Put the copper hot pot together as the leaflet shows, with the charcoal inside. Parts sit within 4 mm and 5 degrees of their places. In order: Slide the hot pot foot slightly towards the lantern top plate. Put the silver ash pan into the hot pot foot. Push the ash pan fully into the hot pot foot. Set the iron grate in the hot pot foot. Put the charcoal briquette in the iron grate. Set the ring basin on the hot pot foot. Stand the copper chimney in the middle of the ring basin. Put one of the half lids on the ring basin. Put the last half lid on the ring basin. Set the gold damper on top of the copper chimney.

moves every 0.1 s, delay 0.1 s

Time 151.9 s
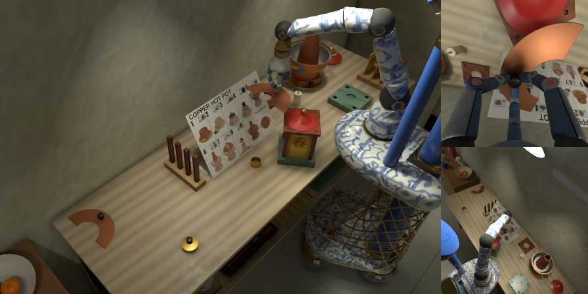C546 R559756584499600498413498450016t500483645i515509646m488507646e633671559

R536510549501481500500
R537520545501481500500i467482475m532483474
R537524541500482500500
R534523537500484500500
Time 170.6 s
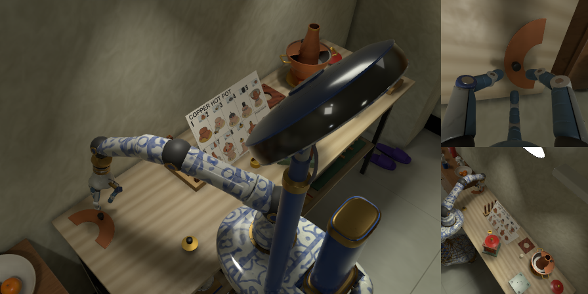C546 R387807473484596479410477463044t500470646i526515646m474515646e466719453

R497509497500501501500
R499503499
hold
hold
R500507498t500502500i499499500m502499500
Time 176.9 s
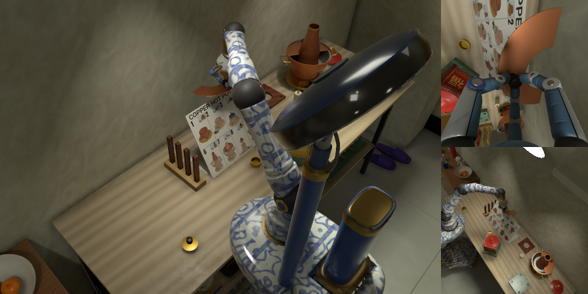C546 R505743573490598518472480594017t500484645i515509645m487509646e521684480

B491453500
B491449500
B491447500
B490446499
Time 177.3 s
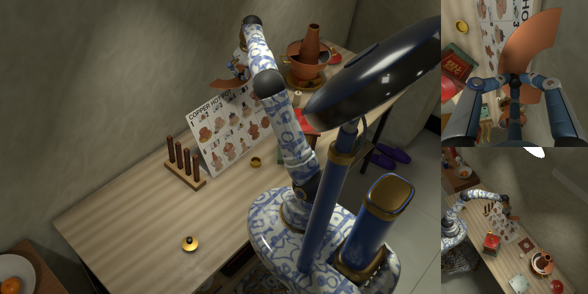C546 R519743582490598518472480594017t500484645i515509645m487509646e537684492

B489446500
B490445500
B490445500
B490445499
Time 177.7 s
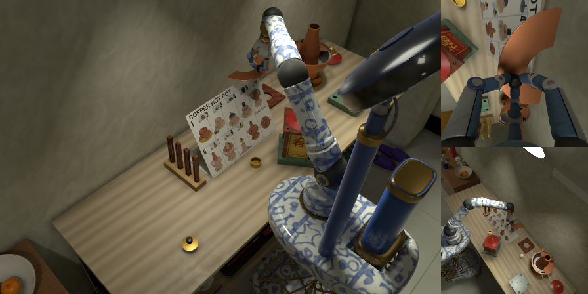C546 R541743597490598518472480594017t500484645i515509645m487509646e556684505

B490447499
B491450500
B491453500
B492457500
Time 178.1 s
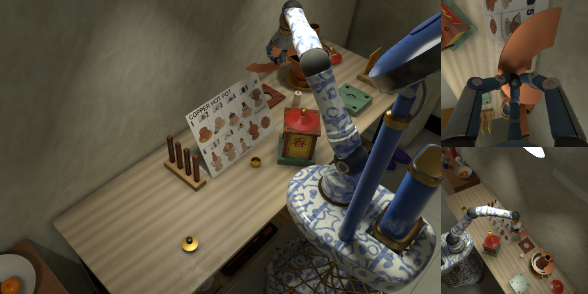C546 R560743611490598518473480594017t500484645i515509645m487509646e575684519

B492460500
B493464500
B494469499
B496474499
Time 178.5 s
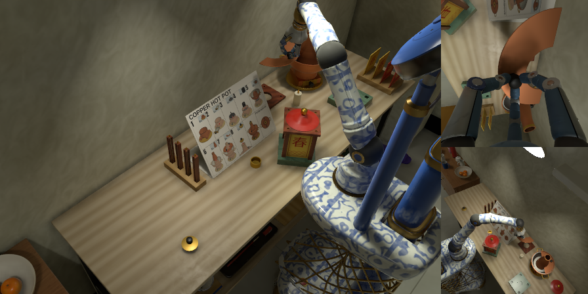C546 R575743621490598518473480594017t500484645i515509645m487509646e590684528

B497480500
B498486500
B498492500
hold
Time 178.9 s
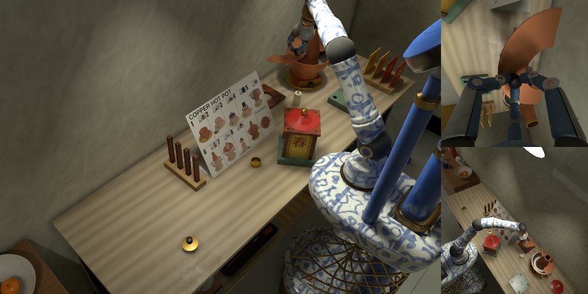C546 R582743626490598518473480594017t500484645i515509645m487509646e597684534

hold
hold
hold
hold
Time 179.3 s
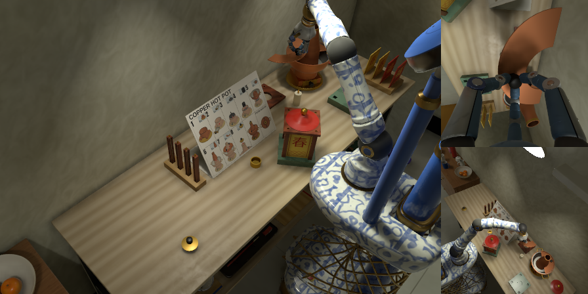C546 R583743626490598518473480594017t500484645i515509645m487509646e598684534

R508504505500503500500
R517509511500507501500
R529516520501512502500
R539521527501516502500
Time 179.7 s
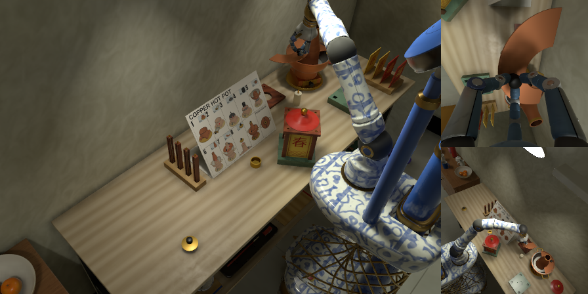C546 R585745628491598518475480595017t500484645i515509645m487509646e599685536

R545525531501519502500
R547526533502520502500
R546527535503520503500
R542528538503519503500t501524486i469484478m531484476
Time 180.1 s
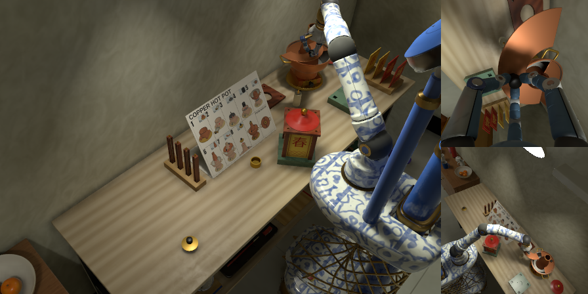C546 R604756641493597522503478598017t500484645i515509645m487509646e603691546

R529530542502516502500
R515530543502512502500
R505525534501507501500
R499517522
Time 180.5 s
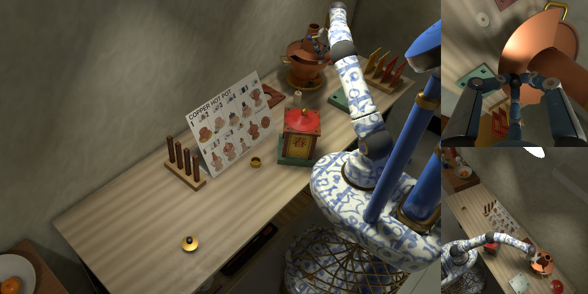C546 R617768658495597525526477594017t500485645i515510645m487509646e610706561

R498508510
hold
hold
R499499500501500500500
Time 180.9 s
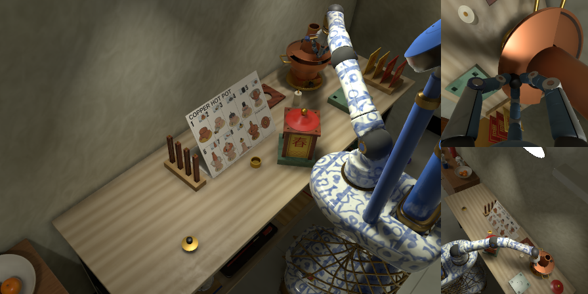C546 R617773664495597525528477593017t500485645i515510645m487509646e614714566

hold
R500499500
R500500501
R499508505502501501500
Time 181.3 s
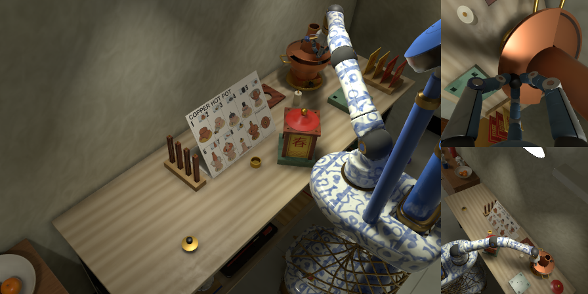C546 R617773664495596526528476593017t500485645i515510645m487509646e614714566

R498515508503501502500
R498514507503501501500
R499509504
R499505501
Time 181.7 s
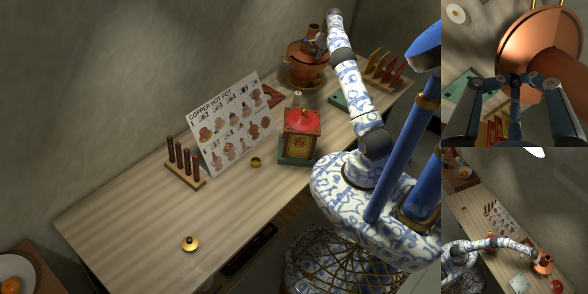C546 R617778666494596529530474592017t500485645i515510645m487509646e613716567

R500504501
R500503499
R501503498
R501502498499500500500
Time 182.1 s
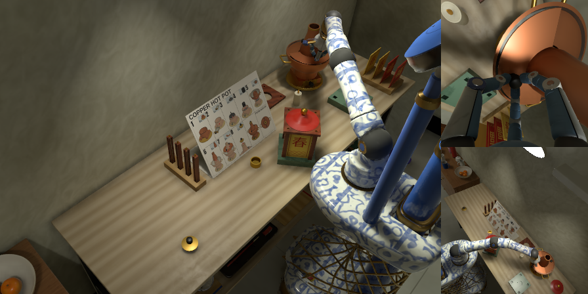C546 R616780667495595530530473592017t500485645i515510645m487509646e613716567

R500502499498500500500
R500502500497500500500
R500502501497500499500
R500501502497500499500
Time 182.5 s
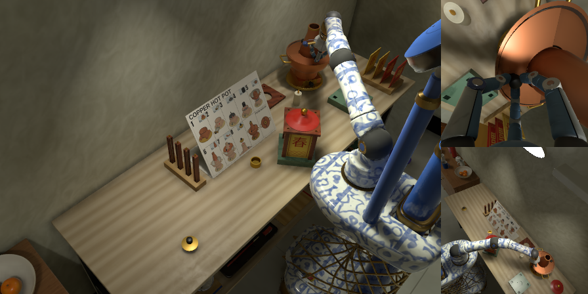C546 R616781666495596527530476592017t500485645i515510645m487509646e614718568

R500501501
R500501500499500500500t501523486i469485477m531483476
hold
hold
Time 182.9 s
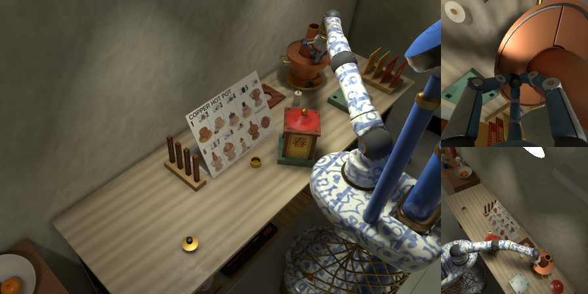C546 R617782667496597524530478593017t500485645i515510645m487509646e616722570

hold
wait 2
Re504498501
hold
hold
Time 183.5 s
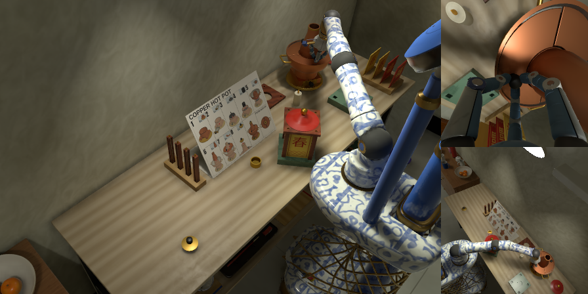C546 R616782666496597524530479593017t500485645i515510645m487509646e617722570

hold
R500499500t501519489i474487483m526486482
Rt500508497i489495495m511494495
Rt500499500i500500501m500500501
R500499500t500499500i501500500m499500500
R500498500t500499499i501501499m499501499
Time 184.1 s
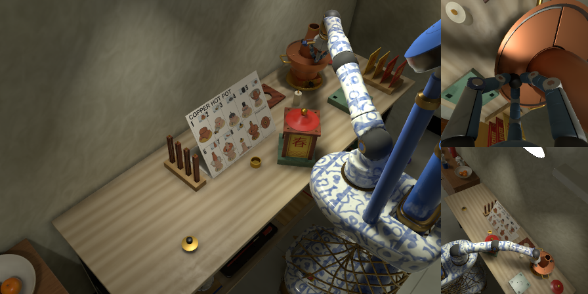C546 R616782667496597524530479593019t500483646i516510646m486510647e617722570

R500496499t500498499i501501499m499501499
R501488496t500495500i504502500m495503500
R499479491500499500500t500489501i510505500m490505500
R491473478499498500500i508504500e487461480
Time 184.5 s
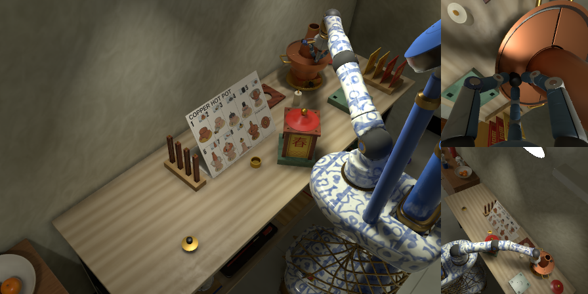C546 R616780666496597524530478593025t500480645i518512646m484511646e617720570

R482473464499496500500i505502500e478447468
R473481451498494499500t500497501e473445458
R468491446498494499500m498500501
R465495445498493499500
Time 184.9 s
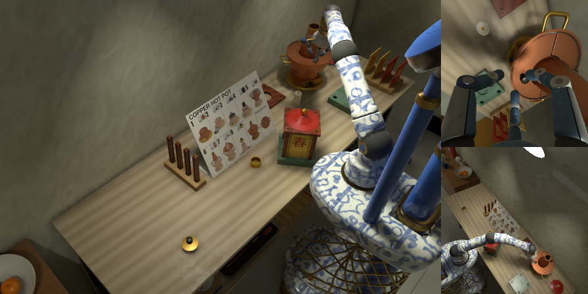C546 R610770653494597523525479595043t500471646i525515646m475516646e609701557

R465496445498493498500
R465496444497493499500
R465496444497493499500
R465496444497493499500
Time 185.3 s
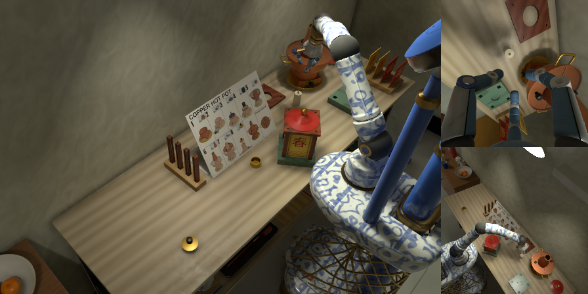C546 R595768630494598521515480597044t500470647i526515646m474515647e602684538

R465497445497493499500
R465497444497493499500
R466496445498493499500
R465496445498493499500e504487466
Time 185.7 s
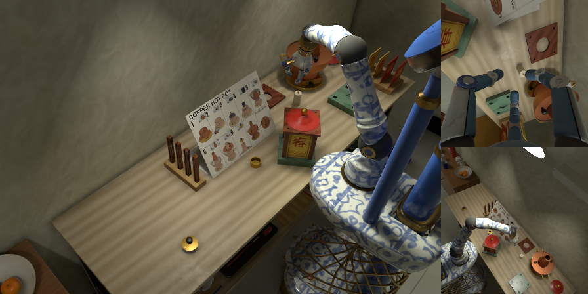C546 R580767606493598518504483598044t500470647i526515646m474515647e602675521

R465497445498493500500
R465501445497493500500
R466505445497493499500
R466509446498493499500
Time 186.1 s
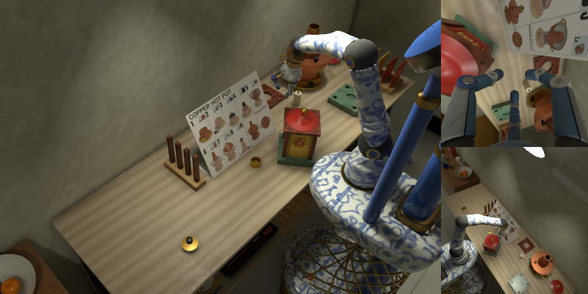C546 R565766583492598515494484599044t500470647i526515646m474515647e605670508

R465511446498493500500
R467513447498493500500
R467513447498493500500
R467513447498493500500
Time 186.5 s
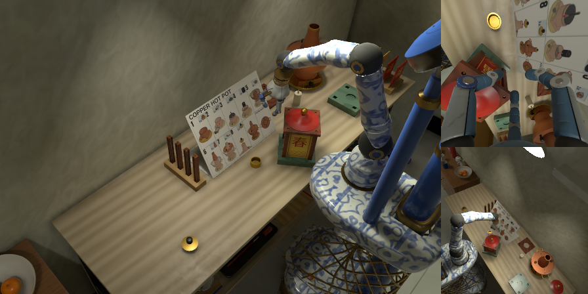C546 R550770560491599512484486598044t500470647i526515646m474515647e605668501

R466514446498493500500
R466514447498493500500
R466513447499493501500
R466513446499493501500e482508482
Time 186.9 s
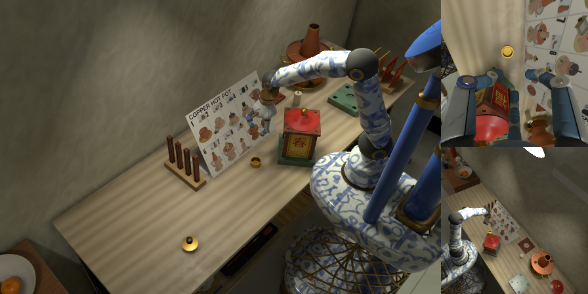C546 R536776537491599509474489596044t500470647i526515646m474515647e600670495

R467514446498493501500e480510481
R467514447498493501500
R467514447498493501500
R467513447499493501500
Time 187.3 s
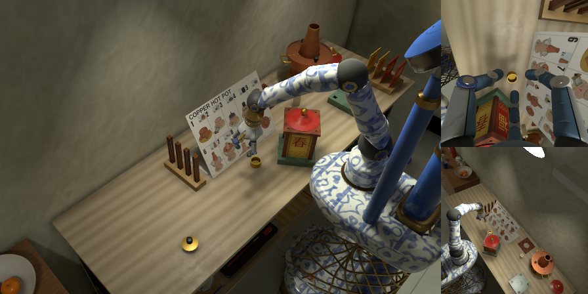C546 R521782514489599507464490593044t500470647i526515646m474515647e592674488

R466514446499493501500
R466514447498493501500
R466513448498493501500
R466513447499493501500
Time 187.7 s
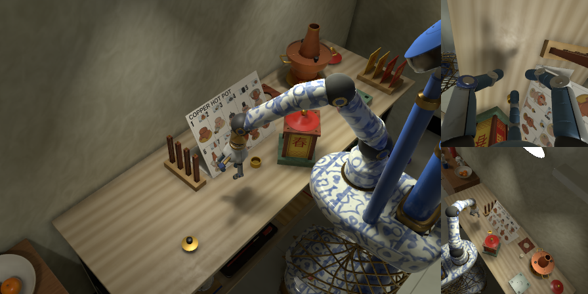C546 R507788492488599504455491589044t500470647i526515646m474515647e582681480

R467514447499493501500
R466514447498493501500
R466513447498493501500
R466513447499493502500
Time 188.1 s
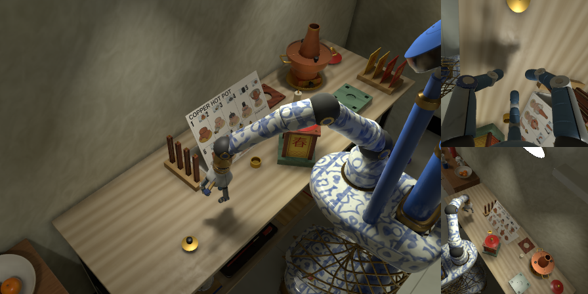C546 R493794469488599502446492584044t500470647i526515646m474515647e572692471

R466514448499493502500
R468518454499494502500
R471523460499494502500
R480524474
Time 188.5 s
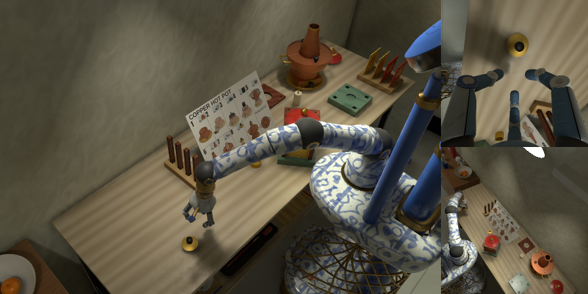C546 R479801447487599500439492579044t500470647i526515646m474515647e562711463

R488521488499498501500
R495511498
R498504500
hold
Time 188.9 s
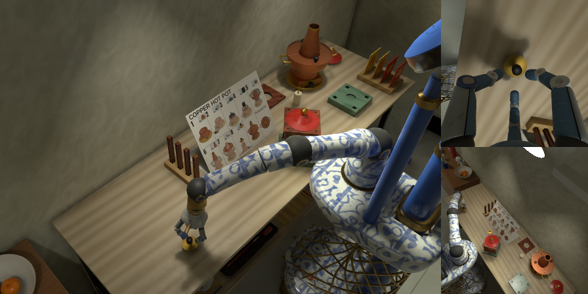C546 R473809440487599498436493576044t500470647i526515646m474515647e557724461

hold
R497507502t500503500i499499501m503498500
R495514503t500506500i497498501m505497500
R494520502m505497500
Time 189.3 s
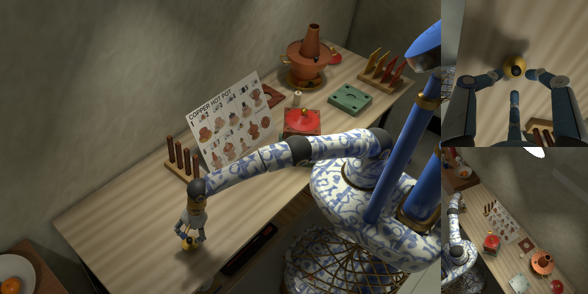C546 R472810440486599498436492576043t500470647i526515646m474515647e556725461

R495519501499500501500t500506500i495497500m505497500
R497517500t500506500i495497500m505497500
R499513500t500506500i495497500m505497500
R499507500t500506500i495497500m505497500
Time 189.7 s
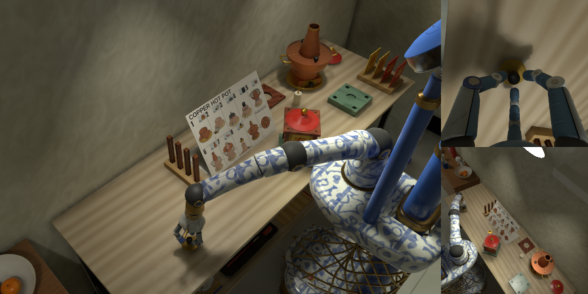C546 R470818440486599497436493576030t500478647i521512647m480512647e554731462

Rt500506500i495497500m505497500
Rt500506500i495497500m505497500
Rt500503499i496498498m504497498
Rt500507496i490494494m510494494
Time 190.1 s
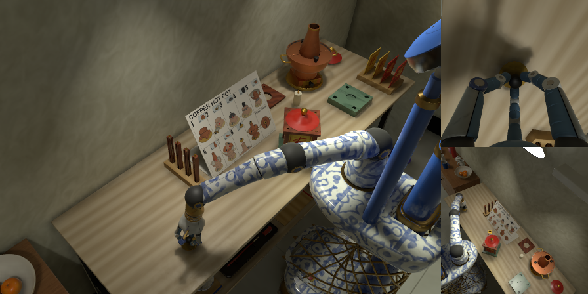C546 R470820440485599497436493576020t500484648i517510648m484509648e554733462

Rt500512493i484490490m516490490
Rt500513493i483490490m517490490
hold
R500498500m517491490
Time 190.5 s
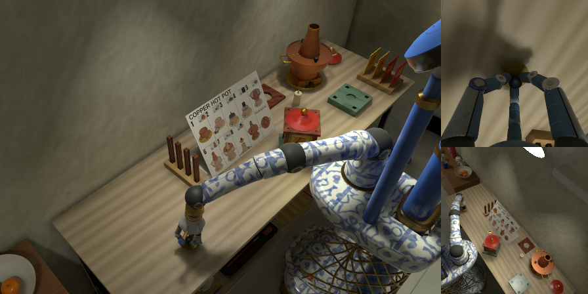C546 R470820440485599497436493576018t500485647i515509646m485508647e554733462

R501489501
R503479504i484490491
R510469516501500500500
R517464529
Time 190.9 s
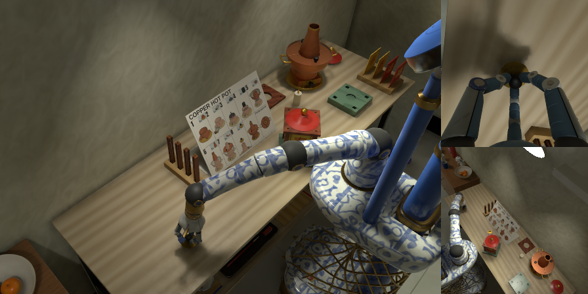C546 R471816441485599497436493576017t500485646i515509646m485508647e555729462

R524466541
R528472548501500500500e521448515
R530476551502500499500e523454517
R531476553502501499500
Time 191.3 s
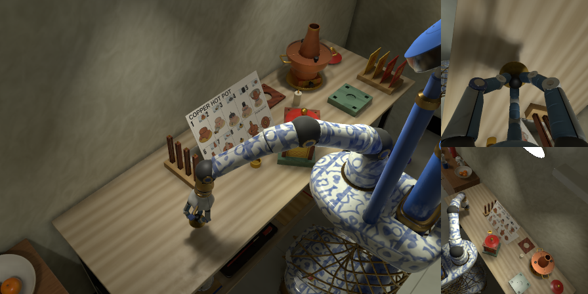C546 R479803456484599498436491576017t500485646i516509646m486508647e563706468

R530476553502501499500
R530476553502500499500
R531475553502500499500
R531476553502500500500
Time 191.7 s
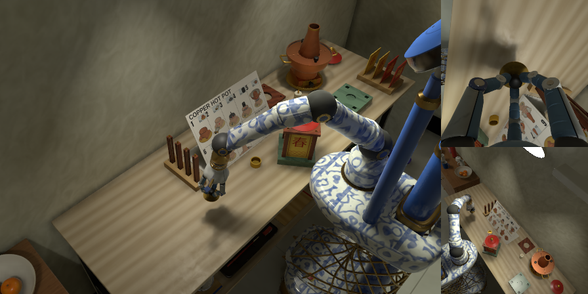C546 R492793478485599500436490576017t500485646i516509646m486508647e573690477

R530476552
R530476553502500499500
R530476553
R530476552502500499500
